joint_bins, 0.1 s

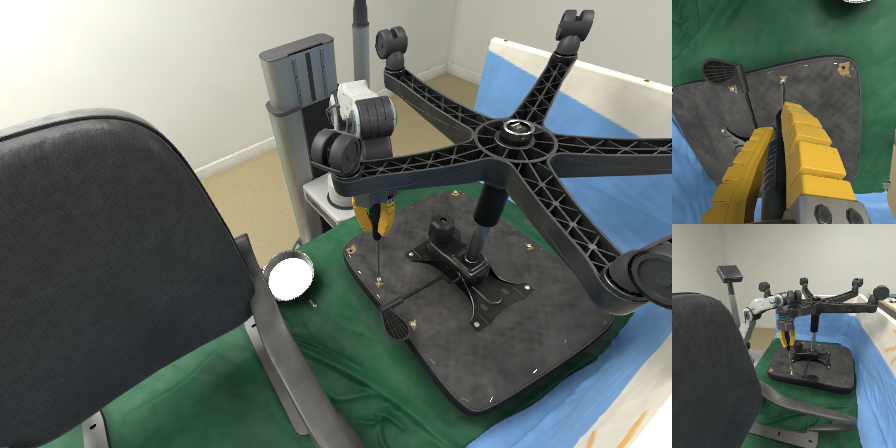R joints 25 27 46 100 65, 471 -192 1014, 11 -5 -99, -99 0 -11, 16. Torso joints 262. Camera 837 -494 1549, -59 33 -74, 56 82 -9

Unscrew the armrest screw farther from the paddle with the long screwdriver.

128 128 129 127 170 11 128
